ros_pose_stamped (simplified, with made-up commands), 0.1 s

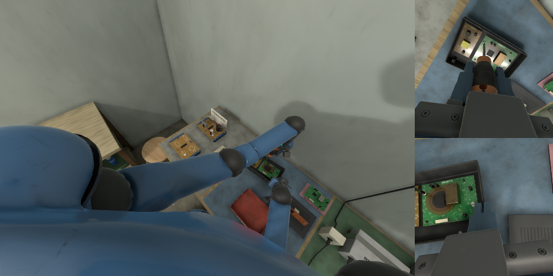R 447 -290 845, 62 -25 -74, -38 -92 -1, 2. L 548 -207 964, 0 -1 -100, -7 -100 1, 33. Base. Camera 98 22 1622, 54 17 -83, 30 -95 0
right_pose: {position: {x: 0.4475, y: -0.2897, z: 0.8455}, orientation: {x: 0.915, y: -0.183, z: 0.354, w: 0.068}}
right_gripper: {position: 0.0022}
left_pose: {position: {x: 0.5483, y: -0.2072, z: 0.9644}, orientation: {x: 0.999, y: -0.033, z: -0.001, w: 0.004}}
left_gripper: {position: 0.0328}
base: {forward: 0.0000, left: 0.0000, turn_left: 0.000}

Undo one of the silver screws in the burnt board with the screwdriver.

right_pose: {position: {x: 0.4475, y: -0.2899, z: 0.8455}, orientation: {x: 0.915, y: -0.184, z: 0.354, w: 0.068}}
right_gripper: {position: 0.0003}
left_pose: {position: {x: 0.5485, y: -0.2074, z: 0.9620}, orientation: {x: 0.977, y: 0.214, z: -0.001, w: 0.000}}
left_gripper: {position: 0.0230}
